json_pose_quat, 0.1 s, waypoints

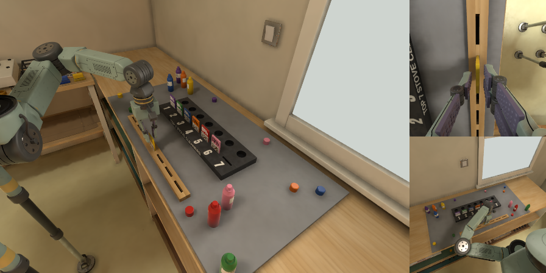R 600 18 95, 0 0 -100, -100 1 0, 20. Base. Camera 431 -614 606, 43 64 -64, 84 -54 2
{"arm": {"position": [0.600, 0.018, 0.095], "rotation": [0.002, 0.705, -0.710, 0.000], "gripper": 0.020}, "base": [0.000, 0.000, 0.000]}

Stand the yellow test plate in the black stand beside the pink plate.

{"arm": {"position": [0.600, 0.018, 0.084], "rotation": [0.000, 0.706, -0.708, 0.001], "gripper": 0.000}, "base": [0.001, 0.001, 0.000]}
